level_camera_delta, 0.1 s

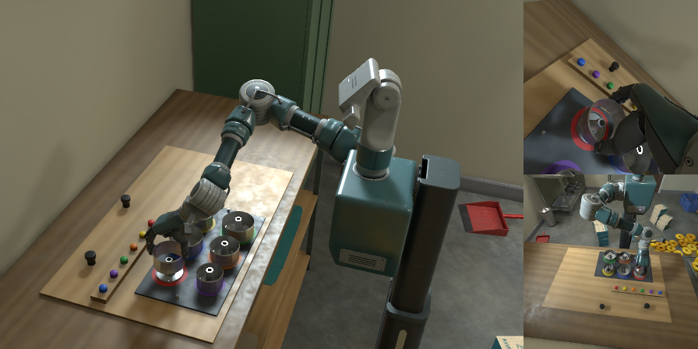R -199 1043 1112, 0 100 0, -97 0 25, 74, tips 15 3 125, 24 92 126, 6 91 125, -10 42 56, -22 42 51. Base. Camera 1135, 2 58 82, 100 -4 0

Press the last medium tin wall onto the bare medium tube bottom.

R500518500500500500485t506565479i497466496m500467492r500500501l501500500 B500500500
